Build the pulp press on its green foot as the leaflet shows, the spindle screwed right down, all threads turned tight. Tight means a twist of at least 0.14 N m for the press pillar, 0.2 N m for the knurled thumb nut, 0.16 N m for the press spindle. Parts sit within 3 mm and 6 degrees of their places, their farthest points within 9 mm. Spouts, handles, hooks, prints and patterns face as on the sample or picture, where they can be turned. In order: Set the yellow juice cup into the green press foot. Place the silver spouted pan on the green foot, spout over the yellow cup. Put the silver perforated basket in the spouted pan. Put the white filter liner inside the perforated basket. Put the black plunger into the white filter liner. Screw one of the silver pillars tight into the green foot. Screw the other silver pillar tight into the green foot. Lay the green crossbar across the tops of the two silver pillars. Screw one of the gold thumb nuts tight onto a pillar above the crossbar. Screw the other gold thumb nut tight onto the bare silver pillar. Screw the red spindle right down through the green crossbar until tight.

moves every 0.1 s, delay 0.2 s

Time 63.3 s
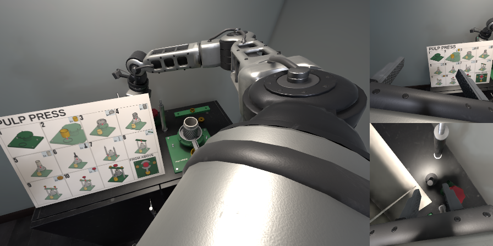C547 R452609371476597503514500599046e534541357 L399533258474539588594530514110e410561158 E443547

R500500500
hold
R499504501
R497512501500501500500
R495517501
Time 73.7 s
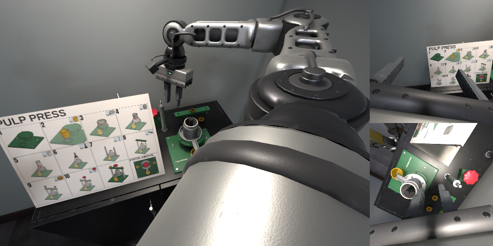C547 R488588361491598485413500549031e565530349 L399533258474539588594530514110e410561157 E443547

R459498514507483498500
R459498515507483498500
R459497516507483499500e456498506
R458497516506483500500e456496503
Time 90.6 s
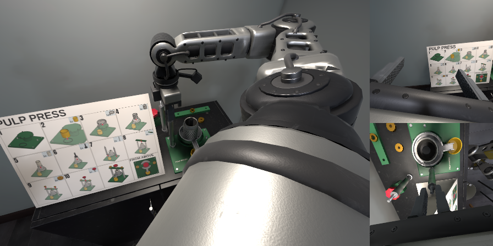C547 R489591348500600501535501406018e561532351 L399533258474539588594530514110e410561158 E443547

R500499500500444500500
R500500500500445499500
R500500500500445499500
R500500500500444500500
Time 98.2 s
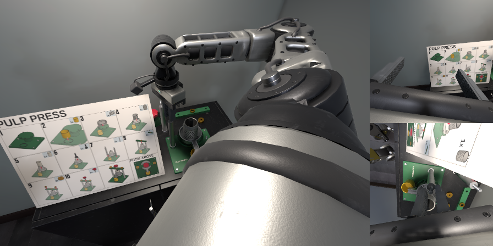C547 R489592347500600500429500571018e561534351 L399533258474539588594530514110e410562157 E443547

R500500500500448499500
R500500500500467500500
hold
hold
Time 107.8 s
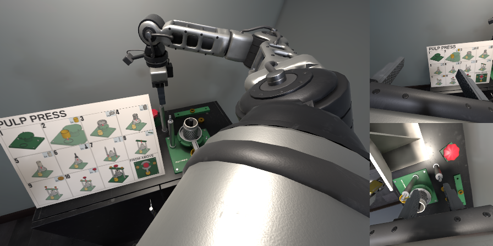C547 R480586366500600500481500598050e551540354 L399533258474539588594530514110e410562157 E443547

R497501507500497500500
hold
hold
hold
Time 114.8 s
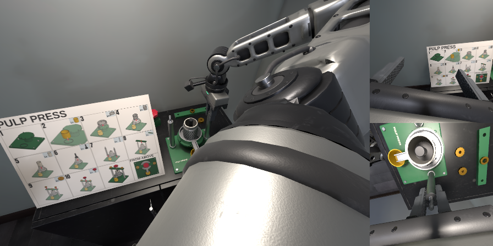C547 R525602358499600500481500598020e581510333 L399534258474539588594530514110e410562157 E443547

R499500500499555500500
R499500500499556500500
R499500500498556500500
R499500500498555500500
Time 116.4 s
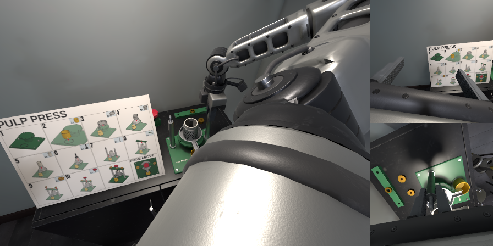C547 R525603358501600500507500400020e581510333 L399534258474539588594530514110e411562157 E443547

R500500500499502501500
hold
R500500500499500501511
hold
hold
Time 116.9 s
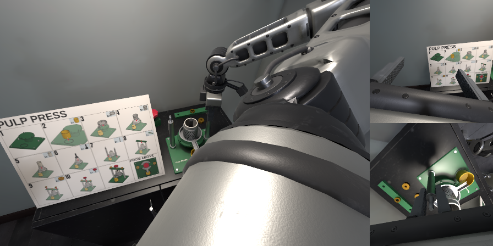C547 R525603358501600500487500401020e581510334 L399534258474539588594530514110e411562157 E443547

hold
R500500500500496501500
R500500500500477501500
R500500500500456500500e501504500
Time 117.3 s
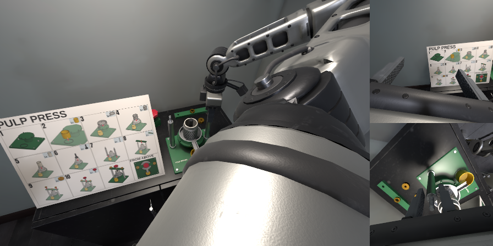C547 R525603358500600499487499401031e581509333 L399534258474539588594530514110e411562157 E443547

R500500500501446500500
R500500500501443501500
R500500500500443500500
R500500500500443500500
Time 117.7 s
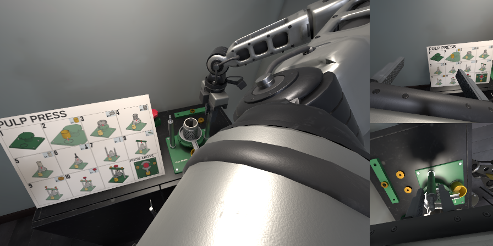C547 R525603358500600499530499404031e581510333 L399534258474539588594530514110e411562157 E443547

R500500500500443500500
R500500500500443501500e502502499
R500500500500444501500
R500500500501444501500
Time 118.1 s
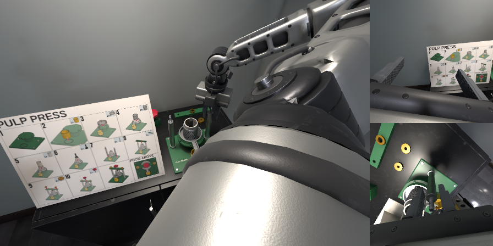C547 R525603358500600499595500468031e581509333 L399534258474539588594530514110e410562157 E443547

R500500500501443500500
R500500500501443500500
R500500500500443500500
R500500500500443501500e502503499
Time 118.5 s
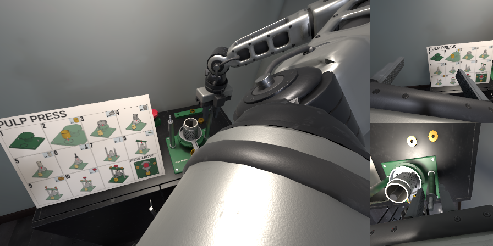C547 R525603358500600499588501548031e581510333 L399534258474539588594530514110e410562157 E443547

R500500500500444501500
R500500500500444500500
R500500500500443500500
R499500500500443501500
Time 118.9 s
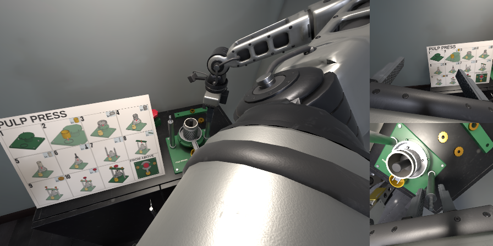C547 R525603358499600499523501597031e582510333 L399534258474539588594530514110e411562157 E443547

R500500500500444501500
R500500500501443500500e502502499
R500500500501443500500
R500500500500443500500
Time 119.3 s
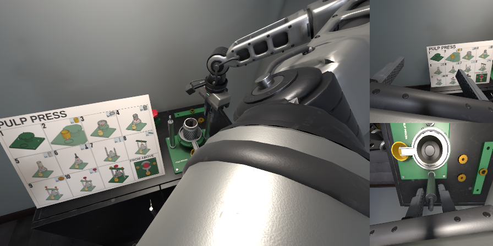C547 R525603358499600499444501583031e581510333 L399534258474539588594530514110e411562157 E443547

R500500500500444500500
R500500500500447501500
R500500500500466500500
hold
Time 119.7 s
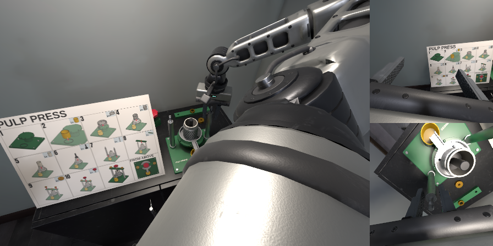C547 R525603358500600499401500514031e581510333 L399534258474539588594530514110e410562157 E443547

R500500500500498500500
R500500500500500500481
hold
hold
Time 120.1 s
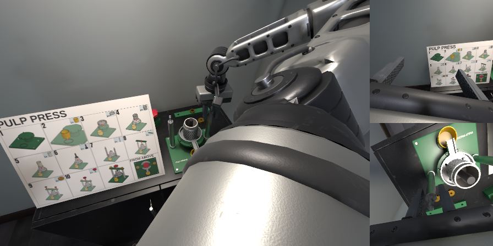C547 R525603358500600499401500483031e581510333 L399534258474539588594530514110e411562157 E443547

hold
R500500500500504500500
R500500500500523500500
R500500500500544500500e502502499
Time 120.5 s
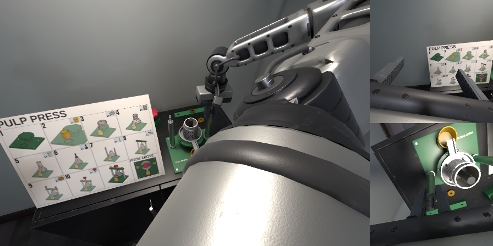C547 R525603358500600499401500484019e581510333 L399534258474539588594530514110e410562157 E443547

R500500500500555500500
R500500500499557500500
R500500500499557500500
R500500500499556499500
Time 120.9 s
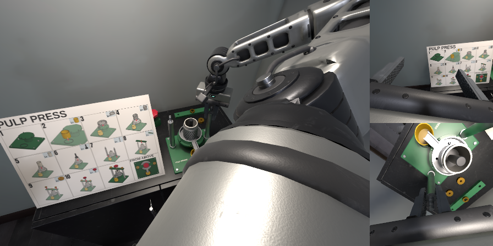C547 R525603358499600500411500546019e581510333 L399534258474539588594530514110e410562157 E443547

R500500500499556500500e500502500
R500500500499557500500
R499500500499557500500
R499500500499557500500
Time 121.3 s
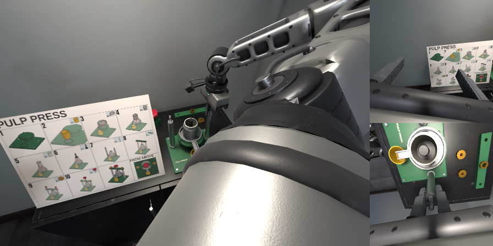C547 R525603358499600500474500596019e581510333 L399534258474539588594530514110e411562157 E443547

R499500500499557500500
R499500500498557500500e502504500
R499500500498557500500
R499500500499556500500
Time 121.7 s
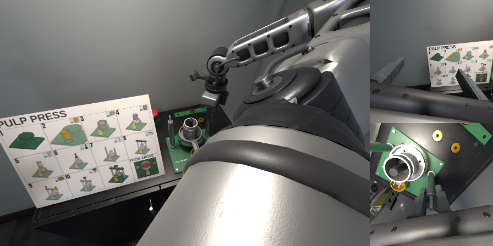C547 R525603358500600500545500589019e581509333 L399534258474539588594530514110e410562157 E443547

R499500500499556500500
R499500500499557501500
R500500500499557501500
R499500500499557501500
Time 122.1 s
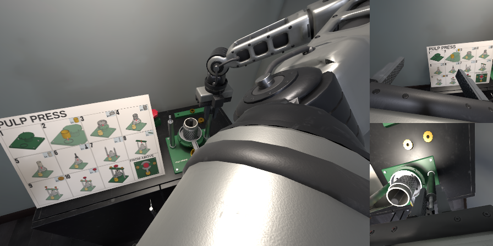C547 R525603358500600500599500517019e581510333 L399534258474539588594530514110e410562157 E443547

R499500500499557501500e500502500
R499500500499557501500
R500500500499556501500
R500500500499556501500
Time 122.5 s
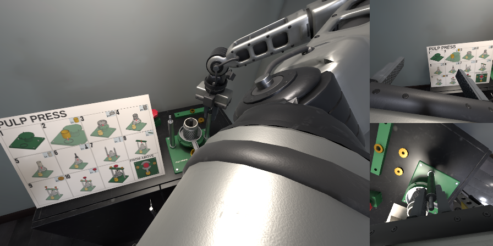C547 R525603358501600500578500438019e581510333 L399534258474539588594530514110e410562157 E443547

R500500500499557501500e501501499
R500500500499553501500
R500500500499534501500
hold
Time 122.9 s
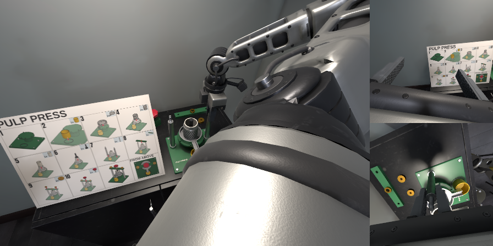C547 R525603358500600500507500400019e581510333 L399534258474539588594530514110e411562157 E443547

R500500500500502501500
hold
hold
R500500500500500501511
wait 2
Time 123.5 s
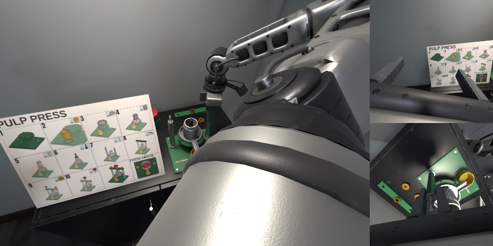C547 R525603358500600500487500401019e581510333 L399534258474539588594530514110e410562157 E443547

hold
R499500500500496500500
R500500500500477500500
R500500500500456500500
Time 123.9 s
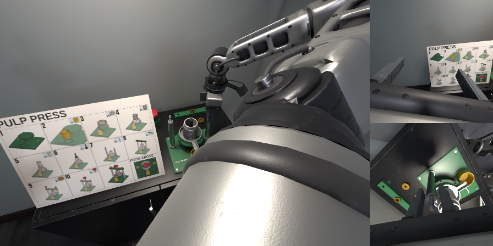C547 R525603358500600500487499401030e581510333 L399534258474539588594530514110e410562157 E443547

R500500500500445501500e502502499
R500500500500443501500
R500500500500443500500
R500500500500444500500
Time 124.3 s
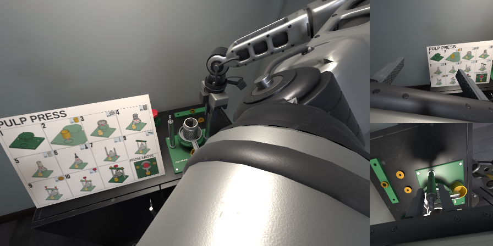C547 R525603358500600499540499408030e581510333 L399534258474539588594530514110e411562157 E443547

R500500500500444500500
R500500500501443501500
R500500500501443501500e501502499
R500500500500443500500
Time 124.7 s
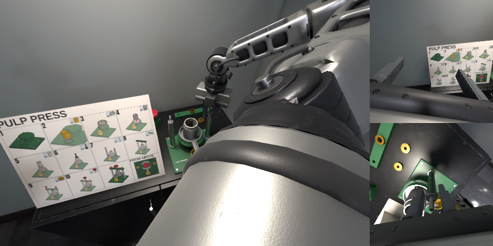C547 R525603358500600499594500467030e581510333 L399534258474539588594530514110e411562157 E443547

R500500500500443500500
R500500500500444501500
R500500500500444501500
R500500500501443500500
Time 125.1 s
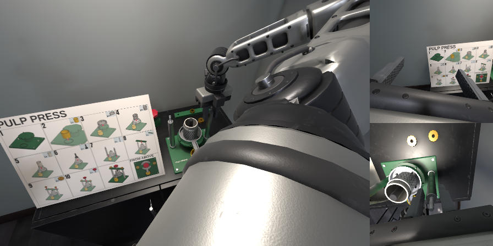C547 R525603358500600499587501549030e581510333 L399534258474539588594530514110e410562157 E443547

R500500500501443500500e502502499
R500500500500443500500
R500500500500443501500
R500500500500444501500
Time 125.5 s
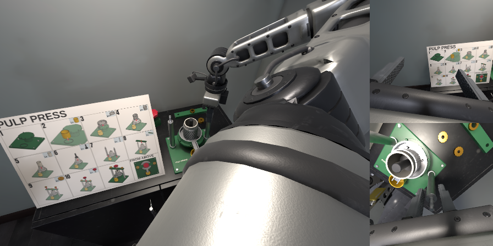C547 R525603358500600500523500597030e581510333 L399534258474539588594530514110e411562157 E443547

R500500500500444500500
R500500500500443500500
R500500500500443500500e501503500
R500500500500443500500
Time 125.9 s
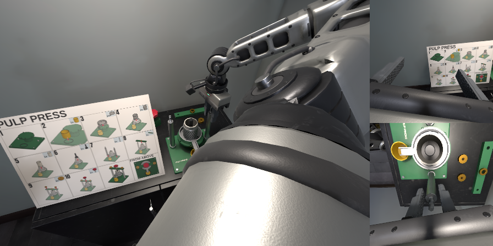C547 R525603358499600499444500583030e581509333 L399534258474539588594530514110e410562157 E443547

R500500500500443501500
R500500500500447501500
R500500500501467500500
R500500500500488500500
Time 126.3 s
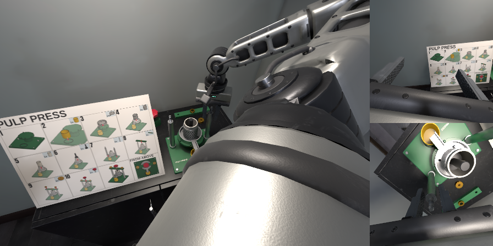C547 R525603358500600499401500513030e581510333 L399534258474539588594530514110e410562157 E443547

R500500500500498500500
R500500500500500500481
R500500500
hold
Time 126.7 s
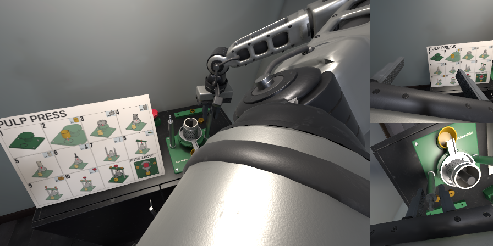C547 R525603358500600499401499483030e581510333 L399534258474539588594530514110e410562157 E443547

hold
R500500500500504500500
R500500500500523500500
R500500500500544500500e500501500
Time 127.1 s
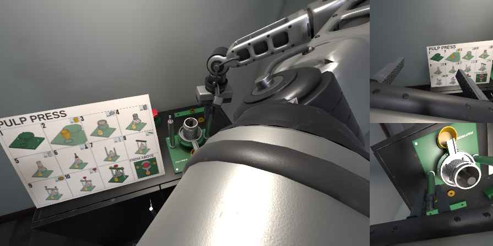C547 R525603358500600499401499484019e581510333 L399534258474539588594530514110e410562157 E443547

R500500500500555500500
R500500500499557500500
R500500500499556499500e501502500
R500500500499556499500
